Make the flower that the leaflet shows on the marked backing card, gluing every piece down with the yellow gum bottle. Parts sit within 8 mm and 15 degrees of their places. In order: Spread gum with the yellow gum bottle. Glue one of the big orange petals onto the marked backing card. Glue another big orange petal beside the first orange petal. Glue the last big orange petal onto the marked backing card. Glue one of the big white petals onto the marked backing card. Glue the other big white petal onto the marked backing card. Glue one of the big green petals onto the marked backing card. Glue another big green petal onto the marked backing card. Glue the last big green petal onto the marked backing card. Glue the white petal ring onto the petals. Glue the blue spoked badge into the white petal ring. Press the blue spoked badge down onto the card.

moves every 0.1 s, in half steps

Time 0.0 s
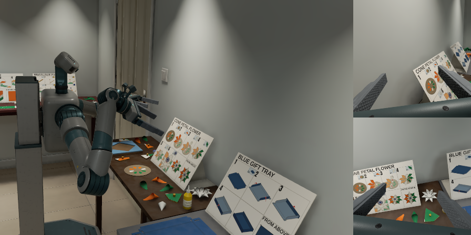C515 R488608603577550541529529409128e432646532 L473614743591507459459497409128e365650829

R498498501 L498498501
R498496501 L498496501
R498488501e500490500 L498490501e500492500
R496478501e500480500 L496480501e500482500
R496466501e500470500 L496466501e500470500
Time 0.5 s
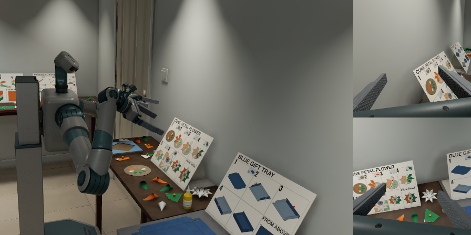C515 R489606603576550541529529409128e432644532 L473613743591507459459497409128e366649829

R496458501e500460500 L496456501e500460500
R496446501e500448500 L498446501e502450499
R496438501e501438497 L498438501e503442501
R496434501e501434497 L498436501e503438501
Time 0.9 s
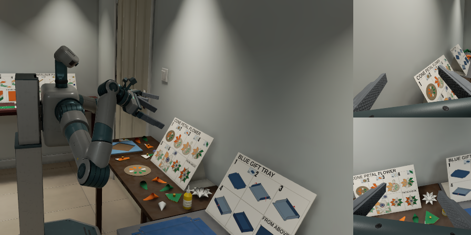C515 R488598603577550541529529409128e432636531 L473605743591507459459497409128e366641829

R498436501e501438497 L496436501e503440501
R498440501e499442498 L496442501e500444500
R498440501e499442498 L496442501e500444500
R496440499e499444498 L497442499e500444500
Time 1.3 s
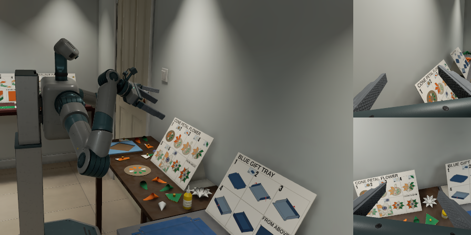C515 R489588603576550541529529409128e432625531 L473595743591507459459497409128e366631829

R496440499e500444500 L497442499e500444500
R496442501e500444500 L496442501e500444500
R496446501e500446500 L496444501e500448500
R496448501e500448500 L496448501e500450500
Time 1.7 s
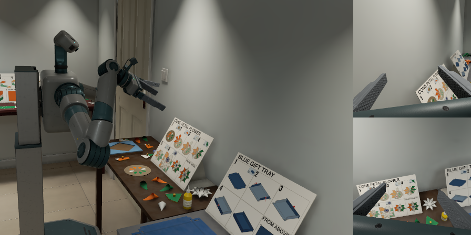C515 R488578603577550541529529409128e432616531 L473585743591507459459497409128e366621829

R496448501e500450500 L498450501e500452500
R498446501e500448500 L498446501e500448500
R498446501e500448500 L498446501e500448500
R498444501e500446500 L496444501e500448500
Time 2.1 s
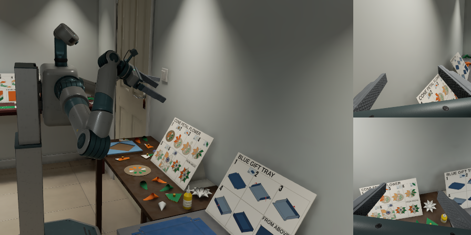C515 R489569603577550540529529409128e432607531 L473576743591507459459497409128e366612829

R496446501e500450500 L496448501e500450500
R496446501e500448500 L496446501e500450500
R496446501e500448500 L496446501e500448500
R496446501e500448500 L496446501e500448500
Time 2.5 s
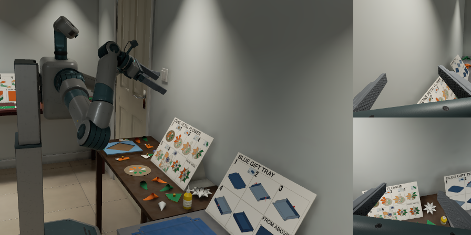C515 R489561603576550541529529409128e432598531 L473567743591507459459497409128e366604829

R496446501e500448500 L496448499e500450500
R496446501e500448500 L496448499e500450500
R496446501e500450500 L498448501e500450500
R496446501e500448500 L498446501e500448500
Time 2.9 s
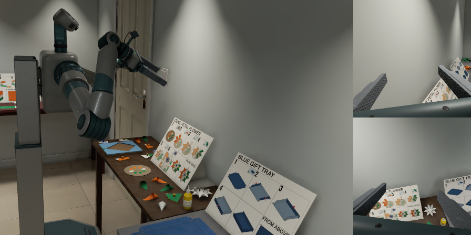C515 R488552603576550541529529409128e432589531 L473559742591507459459497409128e366595829

R496446499e500448500 L498446501e500448500
R496448499e498450501 L496448501e500450500
R496452501e498456501 L496452501e497454499
R498462501e497466503 L496462501e495462497
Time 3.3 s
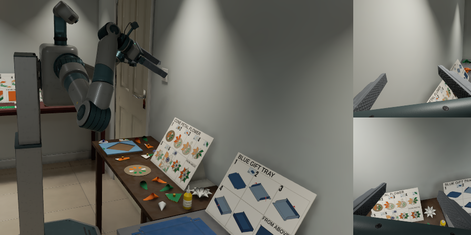C515 R488543603577550541529529409128e432581531 L473550742591507459459497409128e366586829

R498474501 L496474501e497474497
R498486501 Le497488499
hold
hold
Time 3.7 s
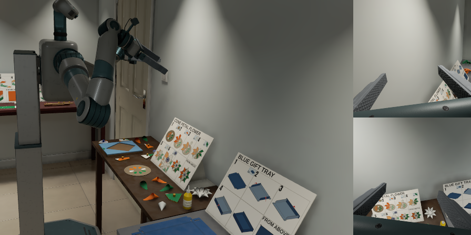C515 R489540603576550541529529409128e432578532 L473547743591507459459497409128e365583828

hold
hold
R497508499500500500460
R502528493499500498460
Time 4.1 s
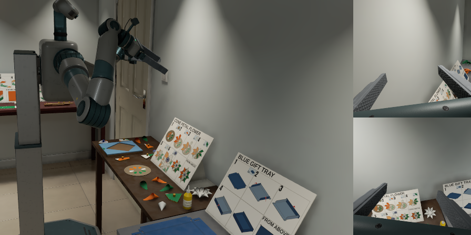C515 R489541603576550541529529409108e432578532 L473547743591507459459497409128e365583829

R514568485499496498460
R525606475499492496467
R532634469498488492500
R534648464495484491500e421686587
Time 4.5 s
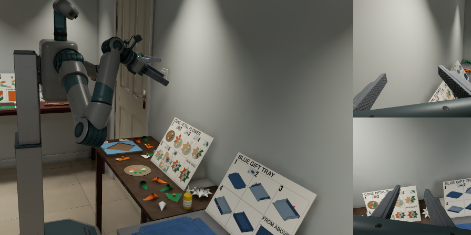C515 R493559599576548544535527410060e427600540 L473547743591507459459497409128e365583829

R534652464494482489500e408670591
R534652464494482487500
R534654464494482487500
R534654464493482485500
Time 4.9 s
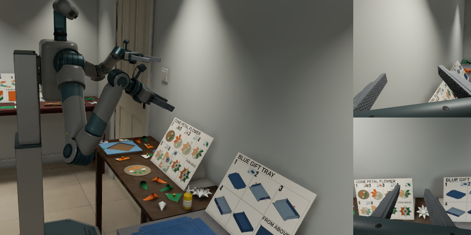C515 R500585593573544552547522414060e411627555 L473547743591507459459497409128e365583829

R536654463493482485500
R536654463495482485500
R536654463495482485500e453548562
R536654463495482485500e469536552
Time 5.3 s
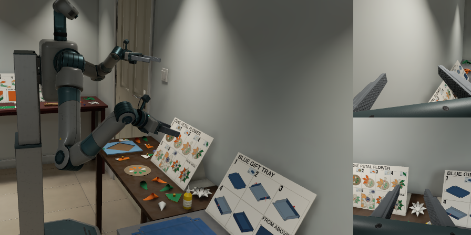C515 R506612586571539559558515420060e398639567 L473547743591507459459497409128e365583829

R537654465493482485500e483528544
R537654465493484485500e496518533
R535654465495484485500e511512526
R535654465495484485500e523506518
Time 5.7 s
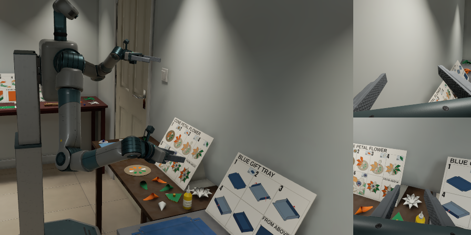C515 R513639580567534566568508427060e397643574 L473547743591507459459497409128e365583829

R532654469495484485500e535500512
R530652469496486487500e546494506
R525636473494490489500e547492503
R518618479e544490500
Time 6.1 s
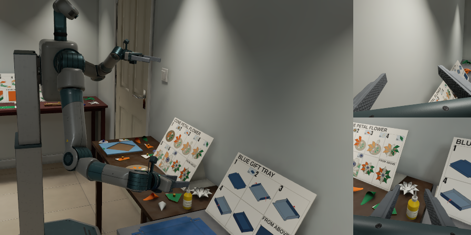C515 R518664575564530571574501433060e404642575 L473547743591507459459497409128e365583829

R511586488497498497500e532492500
R504556494e520496502
R499526498
R497510499
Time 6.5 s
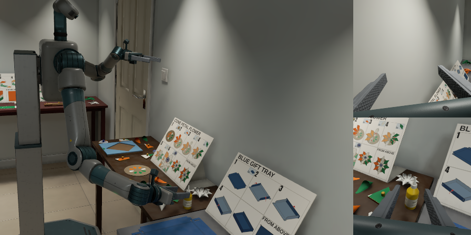C515 R519674574564530571574500433060e408641576 L473547743591507459459497409128e365583829

hold
hold
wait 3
R498496501
R498494501
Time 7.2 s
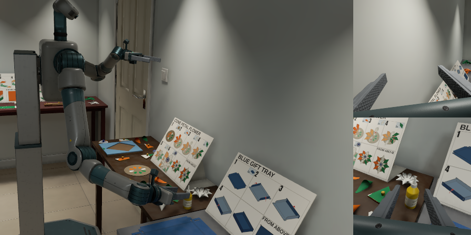C515 R519674574564530571574500433060e408641576 L473547743591507459459497409128e365583829

hold
hold
hold
R507516508
R519536519
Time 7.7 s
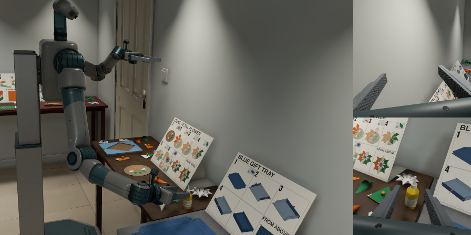C515 R520674574564530571574500433060e408641576 L473547743591507459459497409128e365583829

R534554533
R541558541 L498498501
R540548544498500501500
R533534538
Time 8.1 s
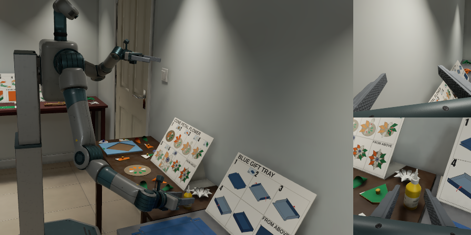C515 R526684581564530571574500433060e415641579 L473547743591507459459497409128e365583829

R521516525
R508506512498500501471
hold
R498498501500500500500
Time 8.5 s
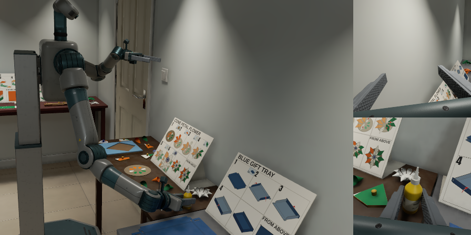C515 R529686584564531571574499433037e418641580 L473547743591507459459497409128e366583829

R498498501
R498496501
R498486501500500500491
R497472503501500502500e492506509
R490442514504502505500e477514512
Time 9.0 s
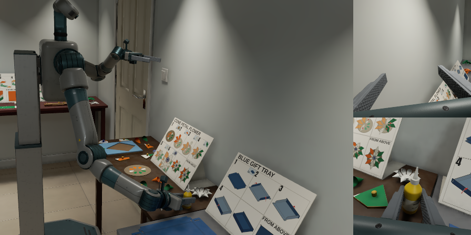C515 R529685584564531571574500433037e417641581 L473547743591507459459497409128e365583829

R478420530511502513500e459520517
R455416561525506532500e440528524
R434428589540508552500e435530532
R422450610552512569500e435532540
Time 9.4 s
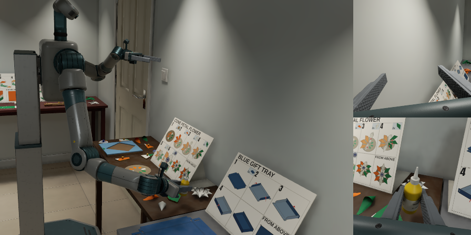C515 R523673592561534572570519432037e408645584 L473547743591507459459497409128e365583829

R420464615558514580500e443528544
R418478615560516588500e450526546
R418484615557516591500e455522548
R416488616554518594500e456520552
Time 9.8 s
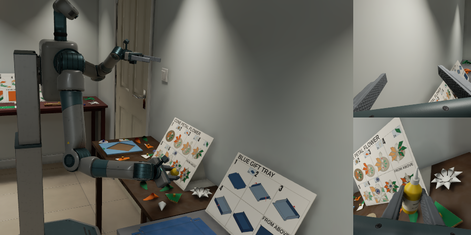C515 R510668611551536578541569441037e398650592 L473547743591507459459497409128e365583829

R416492616550518595500e459518555
R416496616549520598500e460518559
R415498614544520597500e464516564
R415500614541520598500e465514568
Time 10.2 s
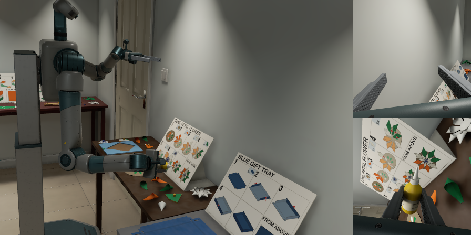C515 R496667631539539583488592463037e390653602 L473547743591507459459497409128e365583828

R417500613537520600500e467512572
R417502613535522602500e468510576
R417504613532522603500e467508574
R416508611527522603500e460504553
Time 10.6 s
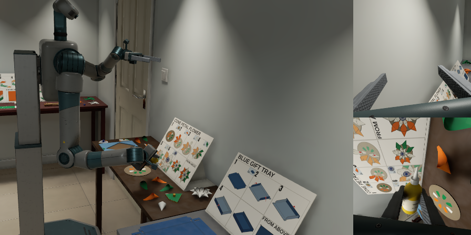C515 R482668650527541587434573486037e384655615 L473547743591507459459497409128e365583828

R416512611523522602500e459502543
R416518611518522601500e453500530
R420524608516522596500e455498544
R427534598512518574500
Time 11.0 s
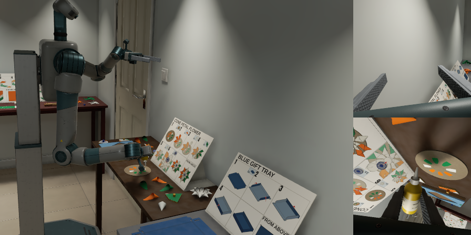C515 R468671670514542590403524504037e376655622 L473547743591507459459497409128e365583829

R440540581506512551500e457494541
R459540555503506528500e468496512
R476536529e482498489
Re491500486
